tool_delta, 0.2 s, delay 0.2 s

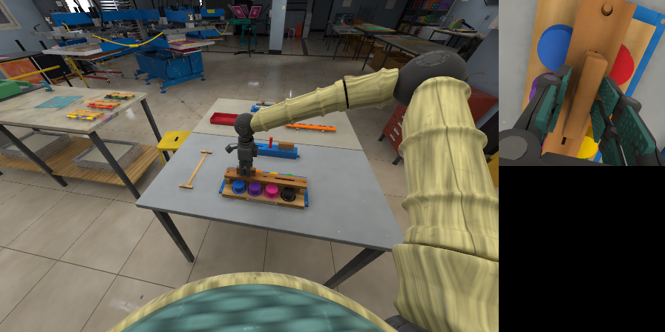R -15 560 568, -1 100 0, 18 0 98, 35. Base. Head -4 43. Camera 680, 0 69 73, 100 0 0

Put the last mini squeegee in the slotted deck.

R495509457500500500508 B500500500 E500500
